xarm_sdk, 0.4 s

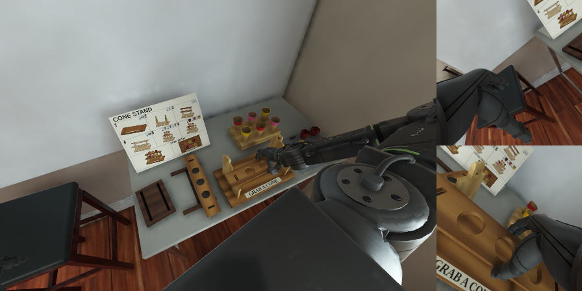R 320 -421 163, 0 1 -100, 99 -14 0, 63, tips 13 1 105, 21 77 105, 5 77 105, -9 36 47, -18 35 43. L 377 348 263, 0 0 -100, -100 0 0, 81, tips 13 10 103, 18 -89 104, 3 -89 105, -11 -90 102, -24 -88 86. Base. Head -34 52. Camera 114 -43 775, 51 -35 -78, -57 -82 0
right.set_servo_cartesian([319.8, -421.1, 162.6, 179.8, -0.5, 81.8])
right.set_gripper_position(664)
right.move_thumb(12.5, 1.2, 104.5)
right.move_index(20.5, 76.6, 105.5)
right.move_middle(5.4, 76.9, 104.9)
right.move_ring(-8.7, 36.3, 47.2)
right.move_little(-18.2, 35.1, 42.6)
left.set_servo_cartesian([376.7, 348.4, 262.5, 179.9, 0.0, -90.0])
left.set_gripper_position(850)
left.move_thumb(12.6, 10.3, 103.3)
left.move_index(17.7, -89.0, 104.3)
left.move_middle(3.4, -89.5, 105.3)
left.move_ring(-10.6, -90.1, 102.1)
left.move_little(-23.7, -87.8, 85.8)
base.move(0.0, 0.0, 0.0)
head.move(-34.5, 51.5)

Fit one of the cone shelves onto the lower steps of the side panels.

right.set_servo_cartesian([319.3, -423.0, 145.6, 179.9, -1.5, 81.8])
right.set_gripper_position(509)
right.move_thumb(13.5, 20.9, 104.5)
right.move_index(19.3, 67.6, 106.1)
right.move_middle(5.1, 67.9, 104.2)
right.move_ring(-8.8, 36.5, 47.1)
right.move_little(-17.9, 35.1, 42.6)
left.set_servo_cartesian([376.5, 348.4, 262.6, 179.9, 0.0, -90.0])
base.move(0.0, -0.2, 0.0)
head.move(-34.3, 51.6)
